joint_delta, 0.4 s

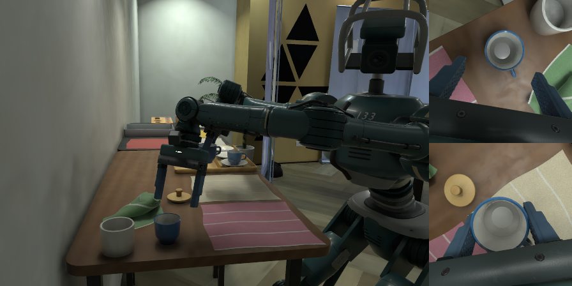R joints 99 58 -82 120 -98 104 -85, 433 -268 935, 28 -21 -94, -58 -82 1, 61. L joints 98 -9 -95 43 -99 93 -90, 605 -15 896, 25 22 -94, 64 -77 -1, 91. Torso joints 263. Base. Camera 809 690 1185, -38 -90 -21, -92 38 2

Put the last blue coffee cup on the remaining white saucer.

R500500500500500500500490 L479494490458491474470500
